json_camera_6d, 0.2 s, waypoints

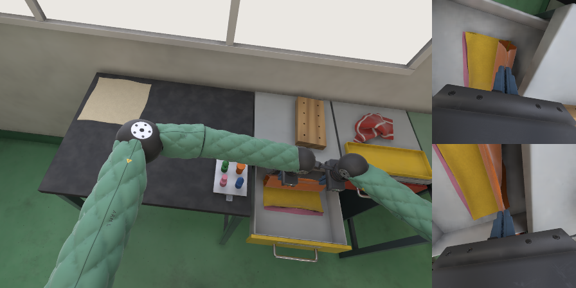R 431 152 973, -6 38 92, 10 -92 38, 2. L 263 133 969, -6 38 92, 10 -92 39, 2. Base. Camera 1709, 7 -51 -86
{"right": {"position": [0.431, 0.152, 0.973], "rotation": [-0.993, -0.114, -0.017, 0.099, -0.918, 0.384], "gripper": 0.002}, "left": {"position": [0.263, 0.133, 0.969], "rotation": [-0.993, -0.113, -0.019, 0.097, -0.917, 0.387], "gripper": 0.002}, "base": [0.000, 0.000, 0.000]}

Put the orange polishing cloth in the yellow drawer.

{"right": {"position": [0.429, 0.169, 0.976], "rotation": [-0.993, -0.117, -0.023, 0.103, -0.936, 0.337], "gripper": 0.000}, "left": {"position": [0.260, 0.150, 0.973], "rotation": [-0.993, -0.116, -0.024, 0.100, -0.932, 0.347], "gripper": 0.000}, "base": [0.000, 0.000, 0.000]}
